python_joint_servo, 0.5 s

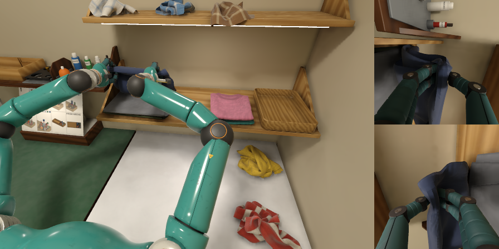R joints 141 52 -77 86 -134 74 72, 709 -65 1279, 97 -1 -23, -23 1 -97, 4, tips 0 -15 143, 12 5 145, -12 6 145. L joints 136 62 -71 92 -133 70 65, 709 134 1287, 97 -2 -23, 23 0 97, 3, tips 0 20 145, 12 1 146, -12 0 145. Torso joints 385. Base. Camera -62 -289 1601, 79 10 -60, 12 -99 -1
right.servo_j([2.458, 0.908, -1.350, 1.508, -2.339, 1.292, 1.262])
right.gripper.move(0.004)
right.move_thumb(0.000, -0.015, 0.143)
right.move_index(0.012, 0.005, 0.145)
right.move_middle(-0.012, 0.006, 0.145)
left.servo_j([2.367, 1.090, -1.237, 1.597, -2.313, 1.227, 1.133])
left.gripper.move(0.003)
left.move_thumb(0.000, 0.020, 0.145)
left.move_index(0.012, 0.001, 0.146)
left.move_middle(-0.012, 0.000, 0.145)
torso.move(0.385)
base.move(0.000, 0.000, 0.000)

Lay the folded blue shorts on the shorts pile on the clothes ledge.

right.servo_j([2.469, 0.951, -1.347, 1.643, -2.232, 1.391, 1.305])
right.gripper.move(0.000)
right.move_thumb(0.000, 0.008, 0.132)
right.move_index(0.012, -0.012, 0.136)
right.move_middle(-0.012, -0.012, 0.136)
left.servo_j([2.378, 1.144, -1.239, 1.730, -2.205, 1.330, 1.171])
left.gripper.move(0.000)
left.move_thumb(0.000, -0.007, 0.132)
left.move_index(0.012, 0.021, 0.134)
left.move_middle(-0.012, 0.017, 0.134)
